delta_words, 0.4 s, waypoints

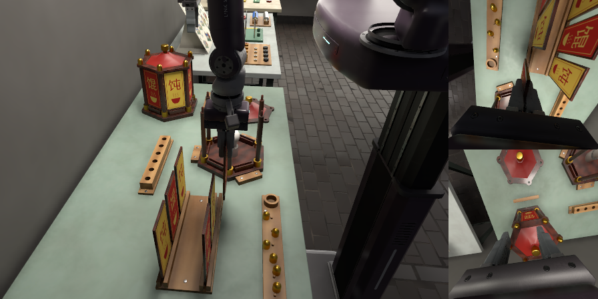R -108 327 1178, -1 100 1, -9 0 -100, 55. L 9 456 617, -1 100 0, -100 -1 8, 9. Base. Camera 646, 1 59 81, 100 -1 0

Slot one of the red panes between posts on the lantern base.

R away 1 tipaway 0 L right 107 down 5 away 97 cw 1 close 3 B500500500
